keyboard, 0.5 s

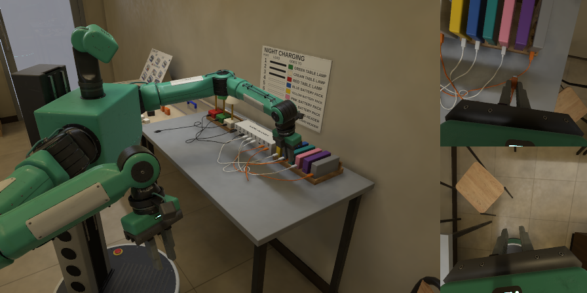R -113 507 486, 19 97 -17, -68 0 -74, 25. L 273 599 1093, 21 97 15, 55 1 -83, 12. Base. Camera 723, 0 45 89, 100 -1 0

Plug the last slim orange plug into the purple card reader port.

L> d38 f58 w18 x12
